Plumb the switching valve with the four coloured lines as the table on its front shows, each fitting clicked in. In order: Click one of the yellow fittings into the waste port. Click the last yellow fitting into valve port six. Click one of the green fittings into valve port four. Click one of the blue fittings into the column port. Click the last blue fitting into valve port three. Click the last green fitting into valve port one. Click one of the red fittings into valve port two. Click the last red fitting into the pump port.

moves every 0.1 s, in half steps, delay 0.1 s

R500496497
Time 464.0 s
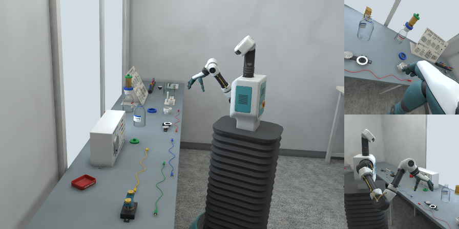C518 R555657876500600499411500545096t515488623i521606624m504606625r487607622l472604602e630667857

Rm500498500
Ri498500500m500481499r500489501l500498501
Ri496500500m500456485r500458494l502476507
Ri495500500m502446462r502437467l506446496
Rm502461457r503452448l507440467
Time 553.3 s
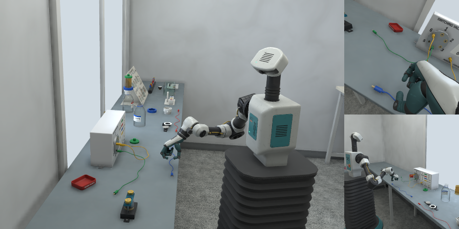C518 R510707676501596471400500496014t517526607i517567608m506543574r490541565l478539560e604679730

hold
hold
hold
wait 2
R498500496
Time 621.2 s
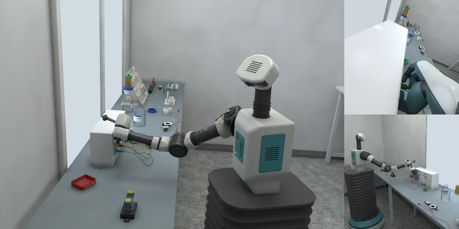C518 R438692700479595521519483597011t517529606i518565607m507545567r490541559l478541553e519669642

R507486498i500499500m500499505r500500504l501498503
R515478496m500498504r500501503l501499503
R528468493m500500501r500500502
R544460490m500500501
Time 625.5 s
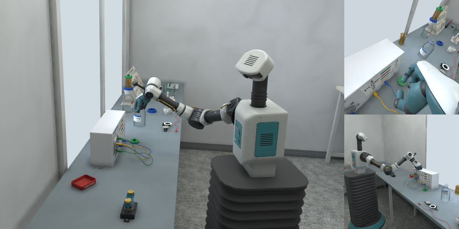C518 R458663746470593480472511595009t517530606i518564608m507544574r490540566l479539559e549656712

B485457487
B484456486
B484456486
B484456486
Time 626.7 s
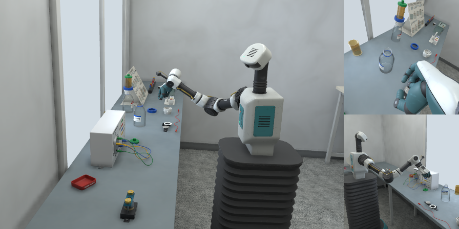C518 R491664818468593484483511598009t517530606i518564608m507544574r490540566l479539559e577656773

B488466490
B489469491
B490472492
B491475492
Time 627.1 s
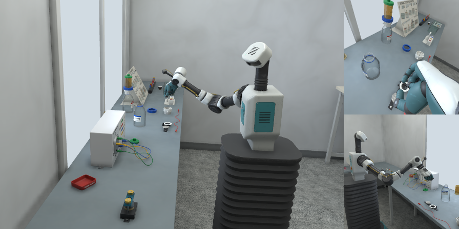C518 R500664834467593485486511598009t517530606i518564608m507544574r490540566l479539559e585656787

B493478493
B494482494
B495485496
B496488497
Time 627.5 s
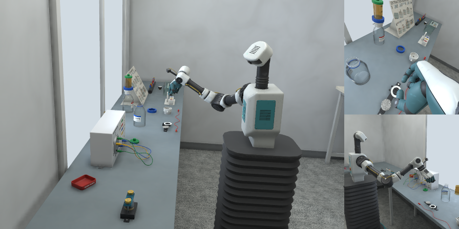C518 R506663844467593485487511599009t517530606i518564608m507544574r490540566l479539559e590656796

B497492498
B498496498
hold
hold
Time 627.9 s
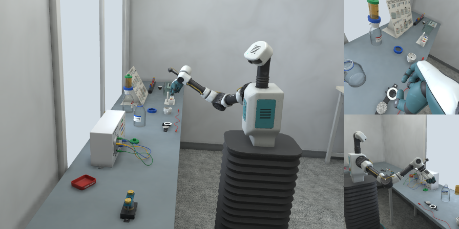C518 R508664847467593485488511599009t517530606i518564608m507544574r490540566l479539559e592656799

hold
hold
hold
hold
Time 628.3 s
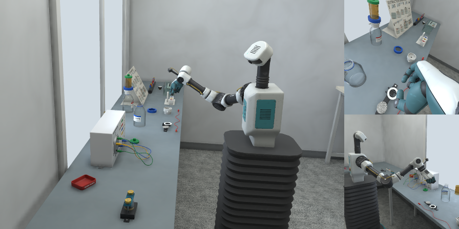C518 R508664847467593486488511599009t517530606i518564608m507544574r490540566l479539559e592656799

hold
hold
R504502495500494497500t500497500i500504500
R503512492498486496500
R504526491498476493500
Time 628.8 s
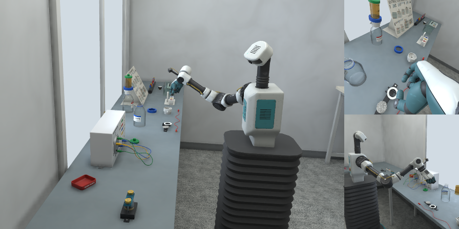C518 R508665847469594484484512598013t517528606i518567608m507544574r490540566l479539559e593656799

R505538489495466489500
R508550486495456486500
R507556483495450486500
R510558480494446488500
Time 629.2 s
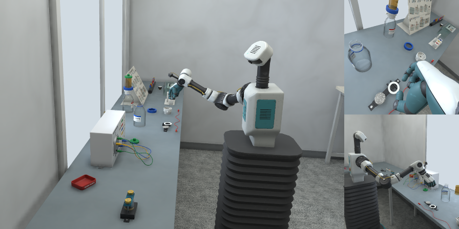C518 R510675844483595474459517589014t517527606i518568608m507544574r490540566l479539559e596656800

R511556481494444491500
R513554482495444494500
R516554482495444496500
R517552483496444502500
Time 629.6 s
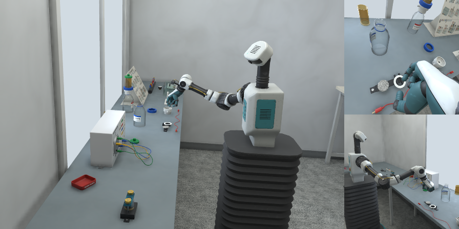C518 R512687840500594466429523567014t517527606i518568608m507544574r490540566l479539559e599656801

R517550483496444505500
R519548484499446509500
R519544484501446513500
R519542487501446518500
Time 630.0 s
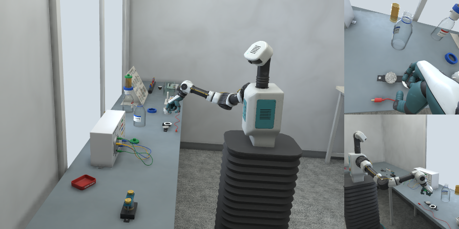C518 R515696838507594466411521540014t517527606i518568608m507544574r490540566l479539559e601656802

R518540489502448521500
R518534493503456522500
R515528496503462522500
R512518497503472517500
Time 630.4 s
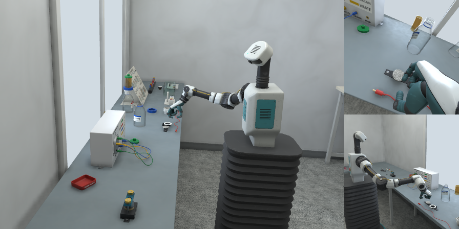C518 R519705837504595470400505505014t517527606i518568608m507544574r490540566l479539559e605655803

R508512496502482511500
R504504495502490507500
hold
hold
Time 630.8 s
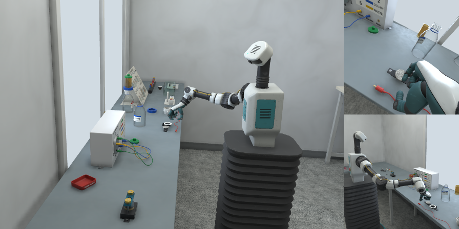C518 R519707837501596471400500496014t517527606i518568608m507544574r490540566l479539559e605655803

hold
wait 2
R507494498
hold
hold
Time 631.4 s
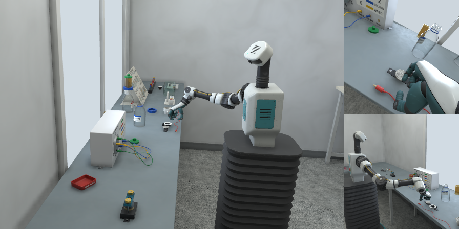C518 R520707837501596471400500496014t517527606i518568608m507544574r490540566l479539559e606655803

hold
R502506487498502499500
R502516477498506499500
R506534462500510500500
R508544451500512500500
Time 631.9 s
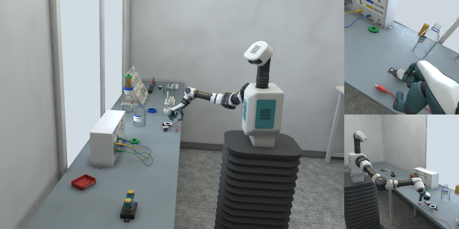C518 R520709835501596470400500497014t517527606i518568608m507544574r490540566l479539559e607655803

R508552449500512500500
R506550455500510500500
R504544468499508502500
R503532482
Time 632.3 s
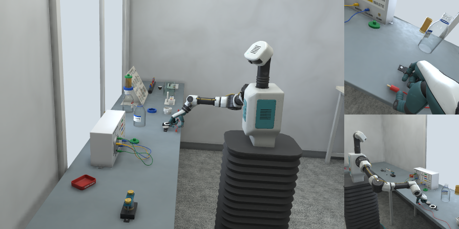C518 R521720825499596471400501506014t517527606i518568608m507544574r490540566l479539559e616659803

R502518494500502500500
R501510498
hold
hold
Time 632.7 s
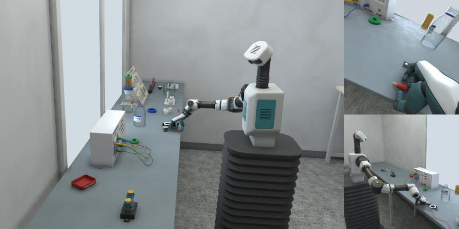C518 R521725824498595470400500507014t517527606i518568608m507544574r490540566l479539559e616662801

hold
hold
hold
Rt500499500
R500496497
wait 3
R503496500t500505500i500495500
R502498501
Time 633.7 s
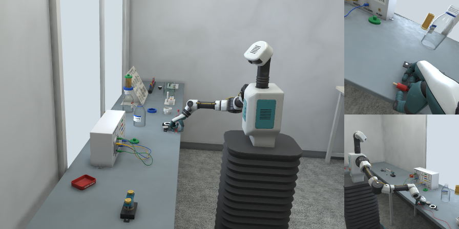C518 R521725824498595470400500507015t518526606i518568608m507544574r490540566l479539559e615662801

R503498502i500495500
Ri501495500
Rt500501500i501495500
Rt500502500i501495500
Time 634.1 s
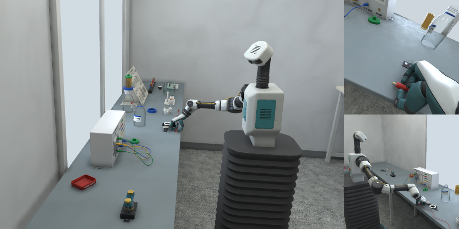C518 R521725825498595470400500507007t518531606i518562608m507544574r490540566l479539559e615662801

Rt499503500i500495500
Rt500504500i500495500
Rt501505498i501495497r500500499
Rt502517490i503485489m500500497r500500497l500500498
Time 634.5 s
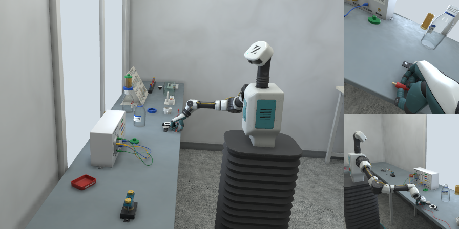C518 R521725825498595470400500507003t518533606i518557608m507544574r490540566l479539559e615662801

Rt504526482i506477480l501500497
Rt503526482i505477481m500500497r500500497
Rt503524485i505478484m500500497r500500497l501501497
Rt502519489i504481488m500500497r500500497
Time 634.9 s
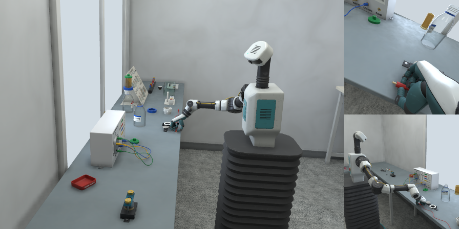C518 R521725825498595470400500507000t518535605i519556607m507544571r490540563l479539557e615662801

R501490496t501515492i503484491m500500497r500500497l500500498
R500482493t501513493i503486492m500500497r500500497l500500498
R497470483497500500500m500500497l500500498
R492462467494500498500m500500497r500501497l500501498
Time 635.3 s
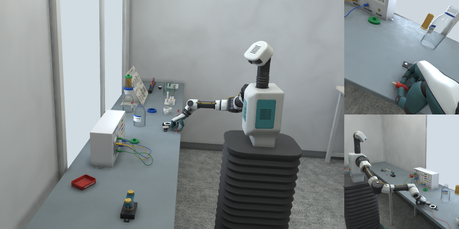C518 R521724825498595470400500507000t517535606i519556608m507544567r490540559l479540554e616661802

R487460443490500497500m500500497l500501498
R479464420484500495500m500501498
R475468402481498496500r500501499l500501499
R473470391479498495500
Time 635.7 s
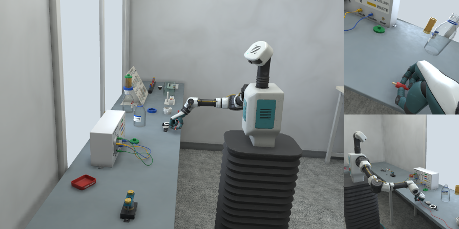C518 R518716812500593462400503507000t517535606i519556608m507545563r490541557l478541551e617659802

R475468388479500495500r499502499
R477464389478502493500t503516490i504483489
R481460390480502493500t503519488i504481487
R485456392482502494500t503522485i505479484
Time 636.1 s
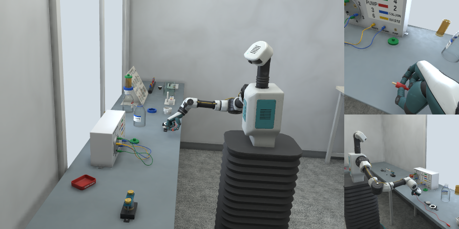C518 R514711793504587451401508507000t518535606i519556608m507545563r490543556l478542551e616664800

R489450393482502494500m500500499
R492448395482504494500
R495442395482504494500t504524483i506477481
R500440398484506495500t504527480i506475478
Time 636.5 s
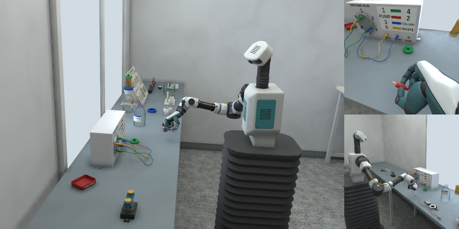C518 R511702771506580440401513507000t518535606i519556608m507545562r490543556l478542551e613670796

R503436401484506495500t504528479i507474477
R508432404484508495500
R511426407484510495500t504526481i507474479
R512424412482510497500i507474478
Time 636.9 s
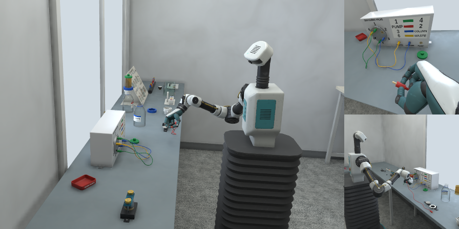C518 R512688749505572430402518511000t518536606i519556608m507545562r490543556l478542551e609678789

R501422427481512499500t504527479i507473477
R485424447481514499500t504526480i507474478
R459428475478516499500t503522484i506477482m500501499r500501499l500501499
R436430496476518500500t502519488i504480486m500501498r500501498l500501498
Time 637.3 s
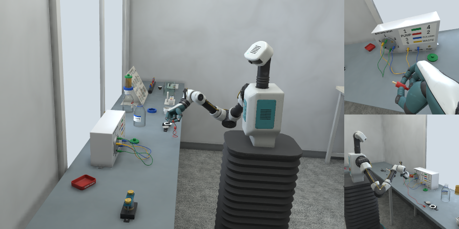C518 R511672736500562422404521517000t518536606i519556608m507545562r490543556l478542551e601682782

R421434514474518498500t502515491i504484489
R414432519473518500500t501513493i503486491r500501500
R415428517473516500500m500500501r500500501l500500501
R417420516471516499500t502516490i504483488m500499502
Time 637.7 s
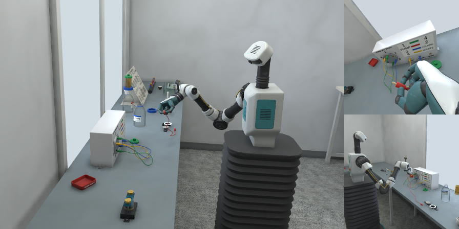C518 R497661738491549413406525524001t518535606i519556608m507546560r490544554l478543549e589681777

R421416509471514499500t503519488i505481486l501499501
R425414505471512499500t502517490i504484489
R428412500471510499500t502519488i504481486
R434406496471508496500t503522486i505479484
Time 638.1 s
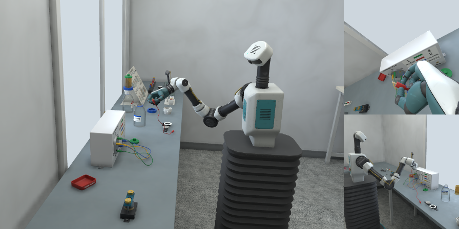C518 R480644740484531406409532526000t518535606i519556608m507545562r490543555l478542550e573675771

R440404491471506496500t504525483i506477481
R445400484471502496500t504527480i506475478l500500501
R448398477472500497500t504528479i507474477
R453396473474500496500t503525482i506476480
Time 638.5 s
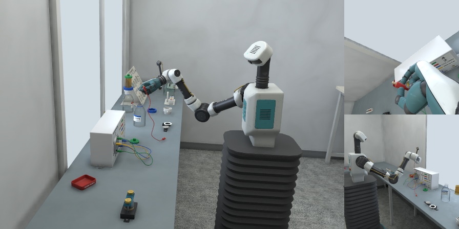C518 R467625738481512402411540522000t518535606i519556608m507545562r490543555l478542550e558664764

R460394466475498494500
R467394464478496493500t503521486i505478484m500501499r500501499l500501499
R473400463479494495500t502517489i504482487m500501498r500501498
R479410465481494496500t501513492i503485490r500501499
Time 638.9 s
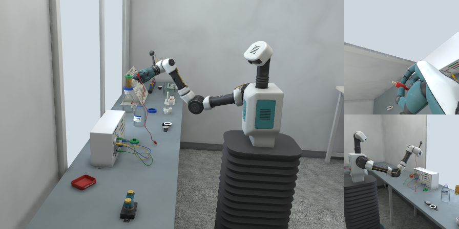C518 R458604732484496401412546513000t518536606i519556608m507545562r490544555l478542551e548649757

R484432471485496497500t501513493i503486491m499500500
R491454481490498497500m500499501r500500501
R497476490
hold
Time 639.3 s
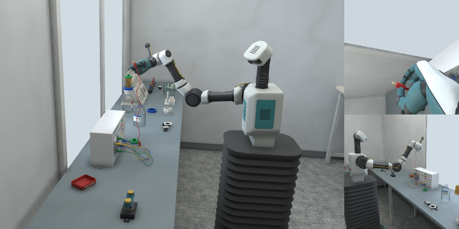C518 R454590727487486402413550504001t517535606i519556608m506546561r490544555l477543550e543638753

R502496497m500500501r500499500l501499501
hold
hold
hold
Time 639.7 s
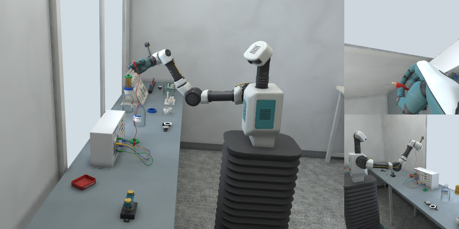C518 R454589727487485402413550504001t517535606i519556608m507545562r490543555l478542550e542637753

hold
hold
R505496496
hold
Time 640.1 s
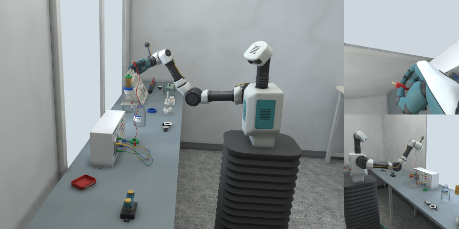C518 R454589727487485402413550504001t517535606i519556608m507545562r490543555l478542551e542637753

hold
hold
hold
hold
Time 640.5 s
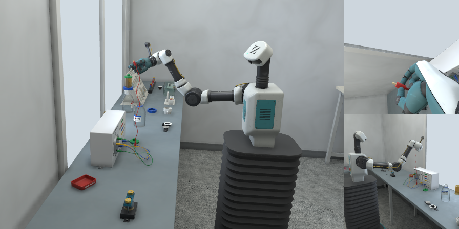C518 R454589727487485402413550504001t517535606i519556608m507545562r490543555l478542551e543638753

hold
hold
hold
hold
